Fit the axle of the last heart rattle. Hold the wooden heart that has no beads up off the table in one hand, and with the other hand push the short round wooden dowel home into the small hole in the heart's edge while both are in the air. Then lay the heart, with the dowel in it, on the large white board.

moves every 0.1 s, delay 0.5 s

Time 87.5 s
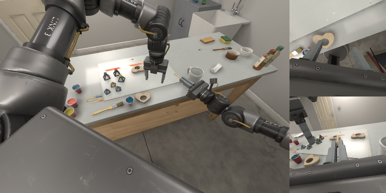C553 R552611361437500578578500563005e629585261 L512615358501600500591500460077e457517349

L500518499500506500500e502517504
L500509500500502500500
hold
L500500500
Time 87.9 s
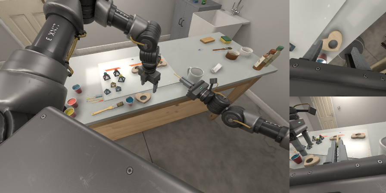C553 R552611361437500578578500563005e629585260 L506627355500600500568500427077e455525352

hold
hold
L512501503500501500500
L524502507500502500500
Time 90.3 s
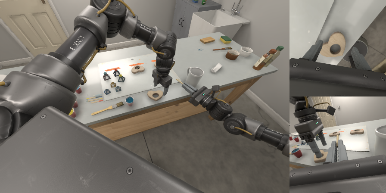C553 R556617356437500578578500563005e631588256 L524634360500600500559500419077e472533350

L500521500
L500517500
L500510500
hold
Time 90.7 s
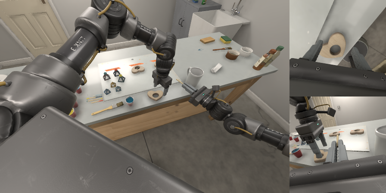C553 R556617357437500578578500563005e631588256 L524638360500600500559500419077e472536351

L500501500
L500500500500501500460
L500500500500501500460
L500499500500500500460
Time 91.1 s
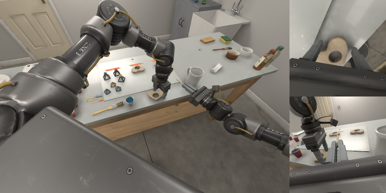C553 R556617357437500578578500563005e631588256 L524646360500600500559500419077e474541351

L500499499500500500460
L500500499500500500460
L500500500500500500490
L500500500500500500490
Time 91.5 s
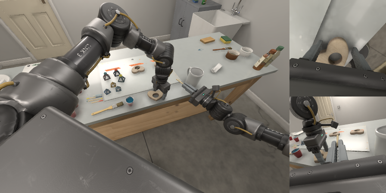C553 R556617357437500578578500563005e631588256 L524646360500600500558500419077e474541351

L500500500500500500490
hold
hold
hold
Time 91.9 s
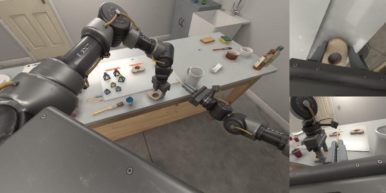C553 R556617357437500578578500563005e631588256 L524646360500600500558500419056e474541351

hold
L499486501
L498473502500499500500
L496463506500492500500
L492463508500484500500e488475499
L491467512500476500500
L492475514500471500500
L496482516500468500500
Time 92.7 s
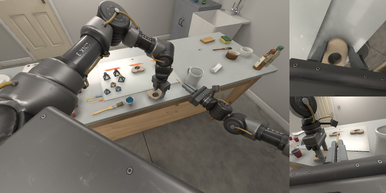C553 R556617356437500578578500563005e631588256 L524641360501600500559500419056e472538351

L501486518500467500500
L504488519500467500500
L506490519500467500500
L507493519500467500500
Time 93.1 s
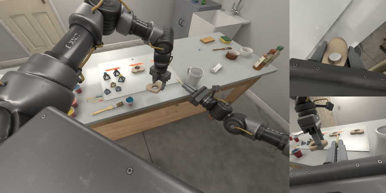C553 R556617357437500578578500563005e631588256 L521628365501600500580500440056e467530351

L509494518500467500500
L510495519500467501500
L511495519500468501500
L513495518501469500500
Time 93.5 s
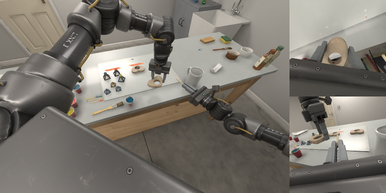C553 R556617357437500578578500563005e631588256 L522623372501600501598499482056e468531351

L515495516501472500500
L516495510500476500500e527501489
L517496504500480500500e525500489
L516497496501488500500e516497492
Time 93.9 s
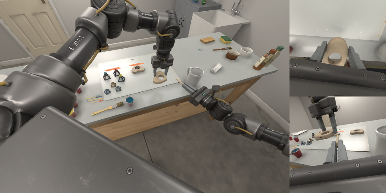C553 R556617357437500578578500563005e631588256 L526621380500600500596500528056e475534350

L513499490
L507499492
L503499496
hold
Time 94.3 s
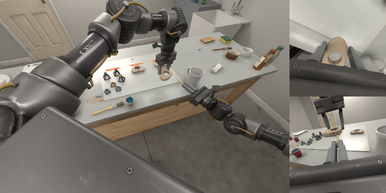C553 R556617356437500578578500563005e631588256 L532620384500600501581500559056e486536346

hold
hold
R500498503
R499498506
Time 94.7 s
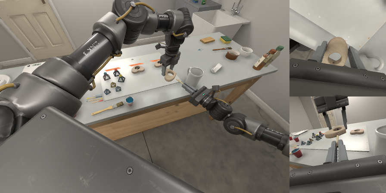C553 R556617357437500578578500563005e631588256 L536619382500600501578500562056e488535345

R497498507
R496499506
R496499505
R497499503
R498500502
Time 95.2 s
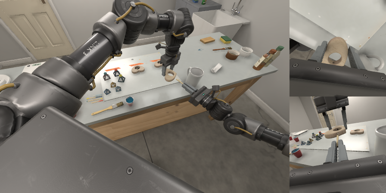C553 R556617357437500578578500563005e630588257 L536619382500600501578500562056e488535345

hold
R499500501
hold
hold
